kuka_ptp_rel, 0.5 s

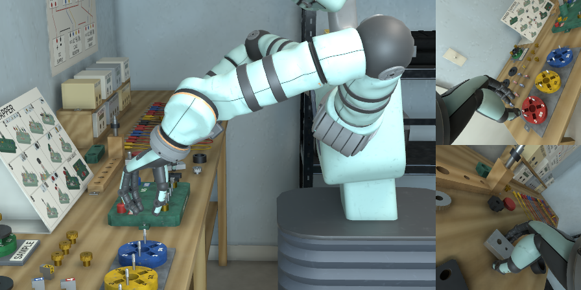R joints 85 82 -109 98 76 -75 139, 489 -489 13, 0 0 -100, 40 -92 0, 47, tips 13 9 104, 20 69 106, 5 70 105. L joints 38 129 -47 114 148 -40 -17, 397 451 217, 0 0 -100, -94 34 0, 19, tips 13 -23 105, 20 -55 105, 5 -55 105. Torso joints 253. Base. Camera 197 1555 617, 7 -96 -26, -100 -7 -1

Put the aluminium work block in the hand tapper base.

R: PTP_REL {A1 -0.01, A2 -0.03, A3 0.00, A4 -0.06, A5 0.01, A6 0.02, A7 -0.03}
R: GRIP(36.7)
R: SET_thumb({thumb_x 0.0, thumb_y 6.1, thumb_z 0.0})
R: SET_index({index_x 0.0, index_y -5.2, index_z 0.0})
R: SET_middle({middle_x 0.0, middle_y -5.1, middle_z 0.0})
L: PTP_REL {A1 -0.05, A2 -0.04, A3 0.07, A4 -0.03, A5 -0.05, A6 -0.02, A7 0.06}
